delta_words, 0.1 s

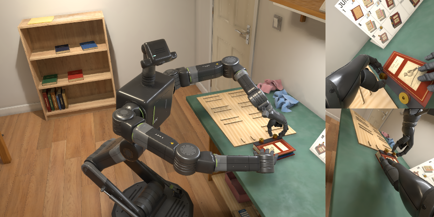R 392 962 1016, 10 97 21, 38 -23 89, 30, tips 55 104 74, 26 144 96, 4 154 102, -18 145 97, -40 123 85. L 505 895 1192, 0 100 -1, -100 0 10, 28, tips 15 -25 124, 24 -69 125, 6 -68 125, -10 -40 66, -21 -39 59. Base. Camera 955, -3 51 86, 100 6 0

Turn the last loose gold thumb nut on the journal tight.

R left 3 down 11 near 2 tipnear 3 tipleft 2 close 15t501500500i500501499m501478519r500500500l500500500 L down 1 away 1 tipaway 0 open 1t501500500i500500500m500499500r500500500l500500500 B500500500
